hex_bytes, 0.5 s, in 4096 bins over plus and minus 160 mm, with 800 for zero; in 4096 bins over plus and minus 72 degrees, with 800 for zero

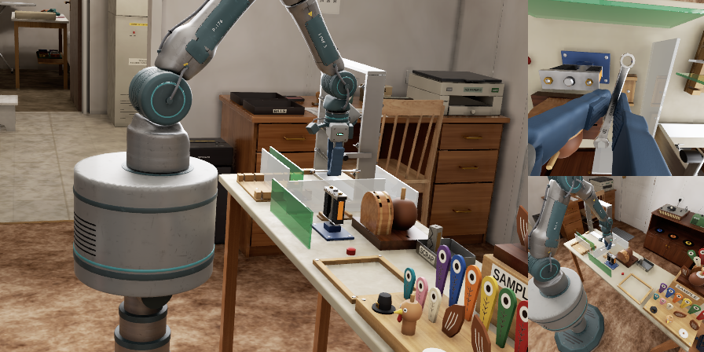R 225 507 1930, 4 100 6, -8 -6 100, 9. Base. Camera 658, 2 26 96, 100 -7 0

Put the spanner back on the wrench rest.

7669FDB4A7DA8224DCFED800800800
